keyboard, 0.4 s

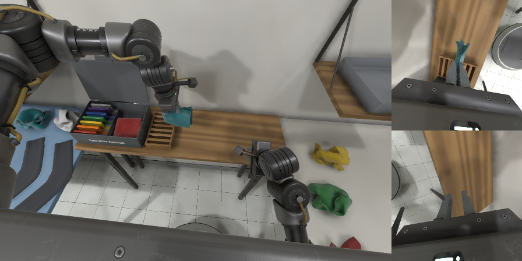R 209 583 305, -3 82 56, 8 -56 82, 24. L -70 479 443, 16 96 24, -10 25 -96, 4. Base. Head 6 54. Camera 680, 0 81 58, 100 0 0

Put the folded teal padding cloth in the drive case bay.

L> a66 r16 w24 i1 x1
